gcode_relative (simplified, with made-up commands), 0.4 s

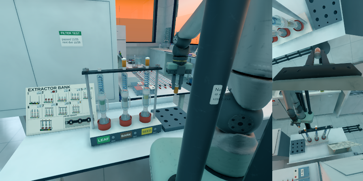R 354 66 341, 0 0 -100, 2 -100 0, 21. Base. Camera -281 272 569, 93 0 -36, 0 -100 1

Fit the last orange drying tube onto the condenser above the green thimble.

G91 G1 X1.1 Y82.1 Z71.3 A0.0 B0.0 C0.0 S0.0
